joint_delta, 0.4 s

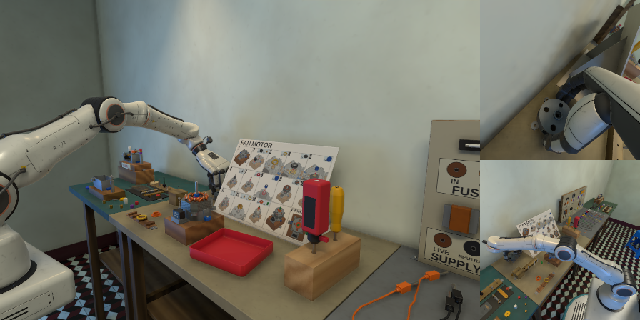R joints -9 58 49 -67 91 86, 833 -23 27, 14 -2 -99, 0 -100 2, 84, tips 22 13 177, 34 119 178, 9 118 178, -14 57 94, -30 55 85. Torso joints 399. Base. Camera -80 -742 366, 81 56 -17, 57 -82 -1

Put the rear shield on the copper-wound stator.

R500500500500500500482t500506500i499496500m500495500r500500498l501501499 B500500500
